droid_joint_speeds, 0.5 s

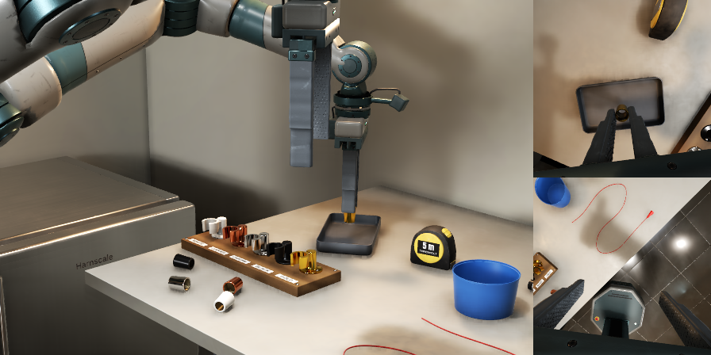R joints 123 5 -99 69 -57 96 -117, 612 46 315, 0 0 -100, 0 -100 0, 128. L joints -49 124 28 79 118 -70 5, 604 589 70, -1 -1 -100, 0 -100 1, 22. Torso joints 670. Camera 762 -962 559, -19 94 -27, 98 20 0

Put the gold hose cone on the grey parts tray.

[0.00, 0.00, 0.00, 0.00, 0.00, 0.00, 0.00, 0.00, -0.02, -0.01, 0.00, 0.00, 0.00, 0.02, 0.00, 1.00, 0.000]
